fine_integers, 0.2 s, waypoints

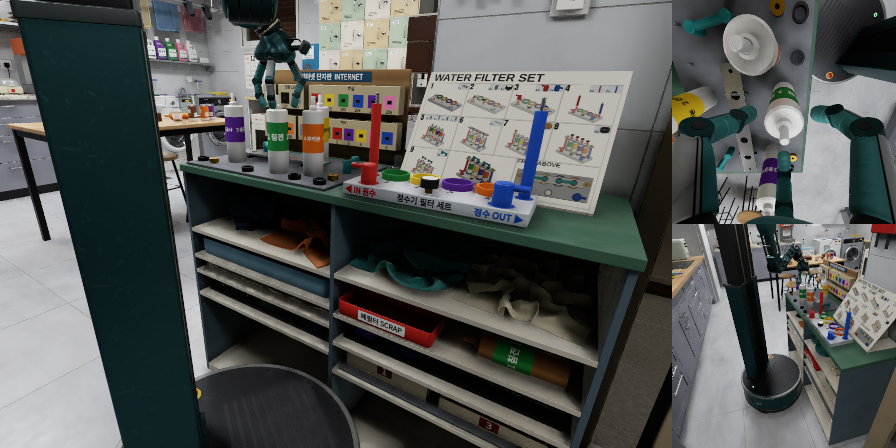R 206 336 946, 0 -1 -100, -100 -3 0, 72, tips 0 -44 152, 38 22 152, -38 22 152. Base. Camera -57 -603 983, 39 85 -35, 91 -41 2
20590,33634,94564,22491,-21830,22,7188,0,-4447,15195,3804,2196,15211,-3839,2216,15232,0,0,0

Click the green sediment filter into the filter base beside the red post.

20597,33676,92828,22511,-21846,2,6706,0,-4147,15195,3504,2046,15211,-3539,2066,15232,15,0,-1
